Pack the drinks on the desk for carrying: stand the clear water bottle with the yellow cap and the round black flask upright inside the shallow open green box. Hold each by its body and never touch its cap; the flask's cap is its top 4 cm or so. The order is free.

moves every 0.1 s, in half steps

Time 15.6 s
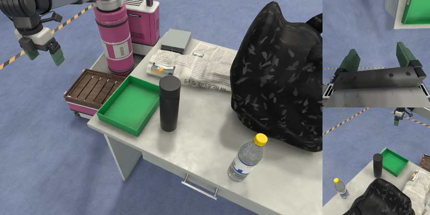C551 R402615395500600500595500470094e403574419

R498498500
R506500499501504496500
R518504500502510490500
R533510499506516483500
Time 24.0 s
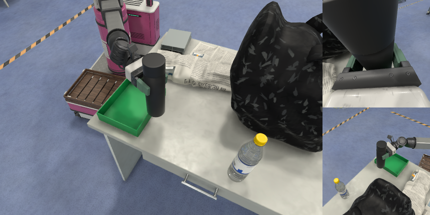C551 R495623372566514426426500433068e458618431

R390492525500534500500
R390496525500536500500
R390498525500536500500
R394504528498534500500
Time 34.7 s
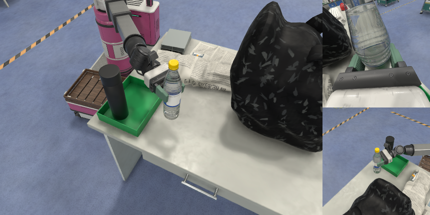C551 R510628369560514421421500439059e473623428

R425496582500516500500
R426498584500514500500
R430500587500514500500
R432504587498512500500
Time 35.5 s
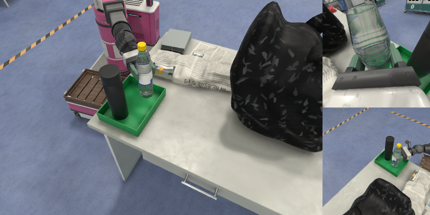C551 R485638400547513413412500453059e455630466

R489556512
R495544503
R496532499
R498522500
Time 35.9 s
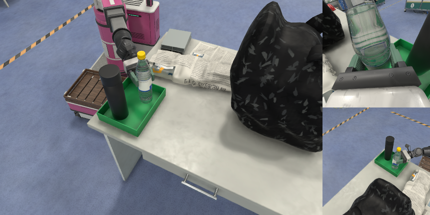C551 R485647401547513413412500453059e454639468

R498512500
R498502502
hold
hold
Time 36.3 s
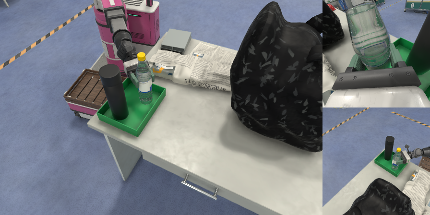C551 R485648401547513413412500453059e454640467

R498502500502500502535
hold
hold
hold
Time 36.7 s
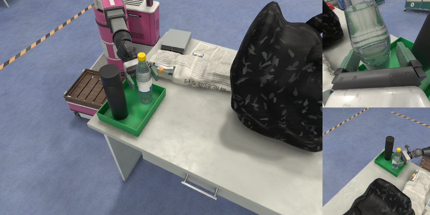C551 R484648401547514413412500453094e454640467

R496498507
R487498522
R476498542
R465498564
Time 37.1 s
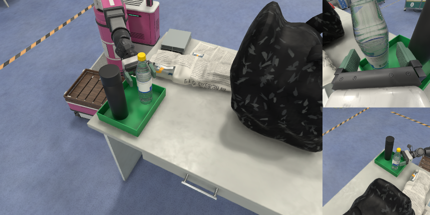C551 R482648405547514413412500453094e452640472

R459498577
R455498582
R459498573
R470498551
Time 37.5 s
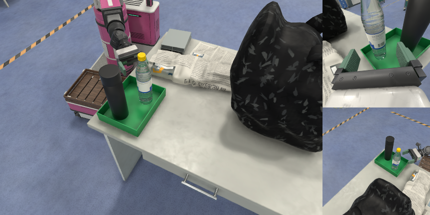C551 R473648423547514413412500453094e444640488

R484498527
R494498511
hold
hold
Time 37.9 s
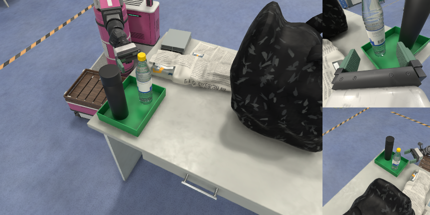C551 R472648426547514413412500453094e442640492

hold
R498498500
hold
hold
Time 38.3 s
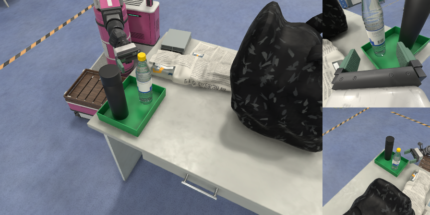C551 R472648425547514413412500453094e442640492

hold
hold
hold
hold
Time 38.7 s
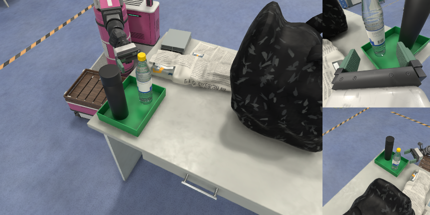C551 R472648425547514413412500453094e442640492

done
